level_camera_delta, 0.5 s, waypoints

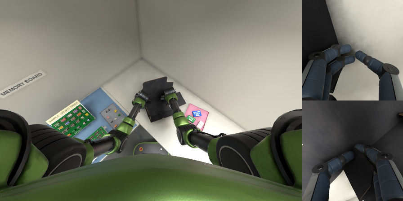R 116 920 475, -40 87 27, -89 -44 12, 0, tips 0 -6 141, 12 13 148, -12 5 145. L -95 904 389, 15 98 8, -99 16 -6, 3, tips 0 14 141, 12 -11 143, -12 -2 141. Base. Head 0 63. Camera 938, 0 89 45, 100 0 0

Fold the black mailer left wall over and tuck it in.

R494512492498497501501t500509498i500484493m500492496 L496495503498500494511t500502504i500498502m500490505 B500500500 E501500
